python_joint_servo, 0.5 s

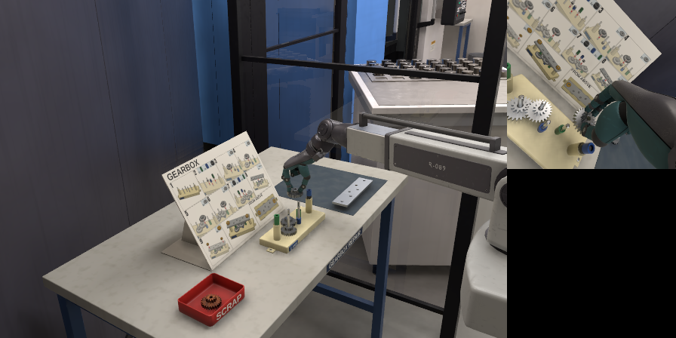R joints 23 85 130 23 -54 -40, 718 -202 118, 0 0 -100, 99 15 0, 19, tips 15 30 121, 23 65 123, 6 65 122, -8 29 64, -17 31 57. Torso joints 711. Base. Camera 22 999 778, 53 -75 -39, -82 -57 -3
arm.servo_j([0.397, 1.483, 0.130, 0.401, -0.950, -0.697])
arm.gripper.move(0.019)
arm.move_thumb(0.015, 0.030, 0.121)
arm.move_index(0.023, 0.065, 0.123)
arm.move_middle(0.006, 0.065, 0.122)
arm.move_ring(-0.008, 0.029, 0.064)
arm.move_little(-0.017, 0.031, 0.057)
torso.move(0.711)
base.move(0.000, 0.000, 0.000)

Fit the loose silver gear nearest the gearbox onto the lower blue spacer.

arm.servo_j([0.327, 1.475, 0.069, 0.305, -0.894, -0.514])
arm.gripper.move(0.005)
arm.move_thumb(0.017, 0.042, 0.118)
arm.move_index(0.023, 0.058, 0.122)
arm.move_middle(0.006, 0.059, 0.120)
arm.move_ring(-0.008, 0.029, 0.063)
arm.move_little(-0.016, 0.031, 0.058)
